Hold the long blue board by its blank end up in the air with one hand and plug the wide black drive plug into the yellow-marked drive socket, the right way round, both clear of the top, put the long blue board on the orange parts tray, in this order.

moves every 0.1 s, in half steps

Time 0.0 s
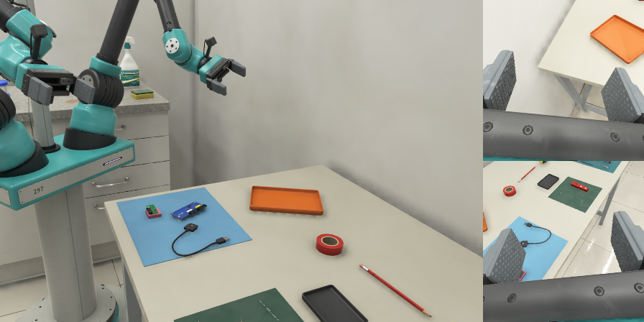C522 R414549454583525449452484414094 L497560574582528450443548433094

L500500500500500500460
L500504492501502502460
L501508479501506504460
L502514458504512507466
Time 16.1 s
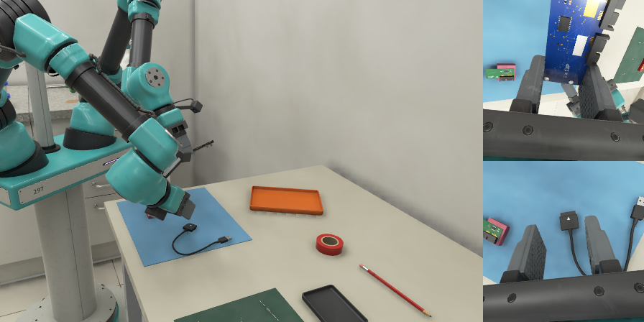C522 R469617461537568563587499450044 L467591483545586475542455421039

R522520529502494499500 L498490525507530494500
R517516525502494499500 L499492521505524495500
R512510515502496499500 L499494513503516497500
R506506509 L498496507503508497500
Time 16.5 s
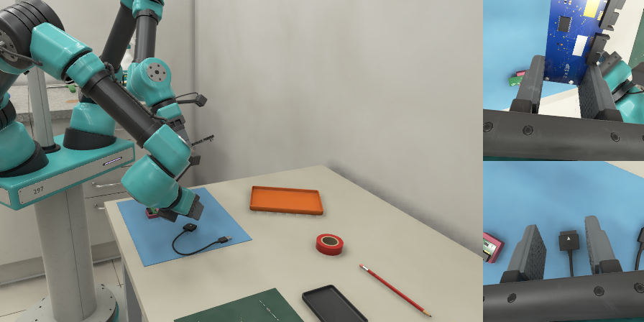C522 R473620466534567566589500454044 L467589488543585470525457413039

R503502503
L500500500500500500500
hold
hold
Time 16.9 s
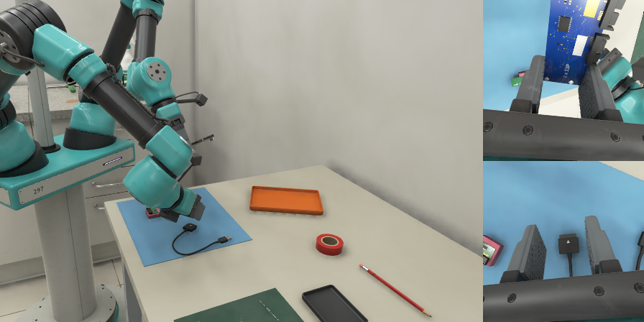C522 R473620467534567566589500454044 L467589488543585471523458412039

R500506500500502500500
R500514500500504500500
R500524500500504500500
R500528500500504500500
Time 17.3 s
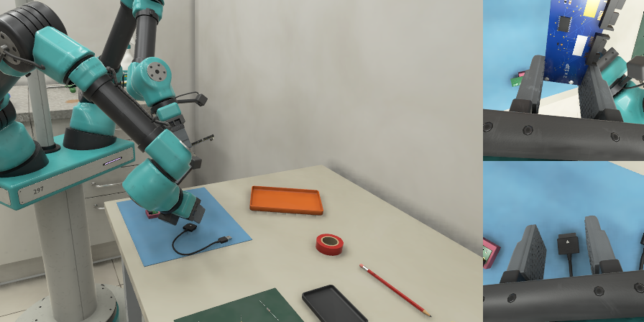C522 R473623467536567565588500452044 L467589488543585471524458413039

R500528500500504500500
R500522500
R499514498
R499510498
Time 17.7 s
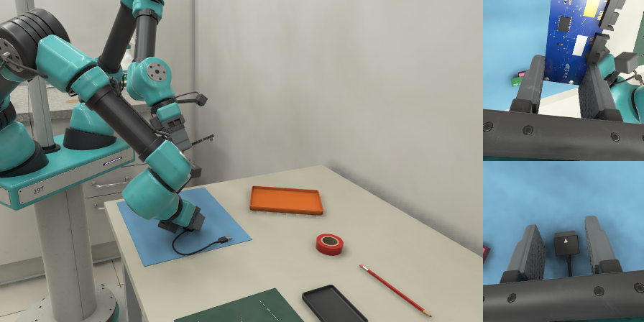C522 R473628467537567565587500451044 L467589488543585471524458413039

hold
hold
hold
R501500502500500500460
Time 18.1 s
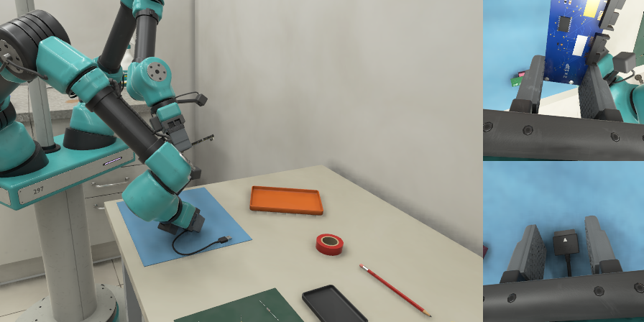C522 R473629467537567565587500450044 L467589488543585471524458413039

R501500502500500500460
R500500500500500500460
R500500500500500500467
hold
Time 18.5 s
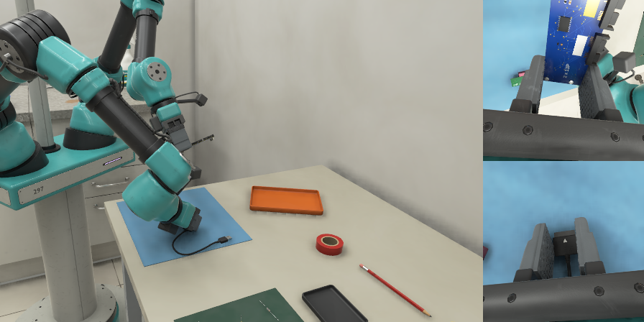C522 R473629467537567565587500450026 L467589488543585471524458413039

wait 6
R500498500
R500492500
R500484500
R500472500498496499500
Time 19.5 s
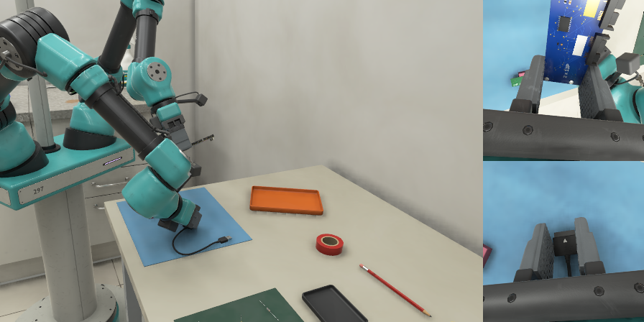C522 R473626467537567565587500451026 L467589488543585471524458413039

R500460500495490497500
R500448500490484494500
R501442502487478491500
R503436505487474489500
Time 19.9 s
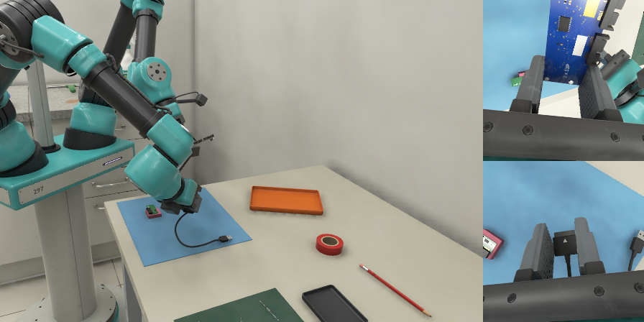C522 R473615467532570564593491463026 L467589488543585471524458413039

R505434505485472489500
R506434509483470490500
R509434510483470490500
R511434512483472490500
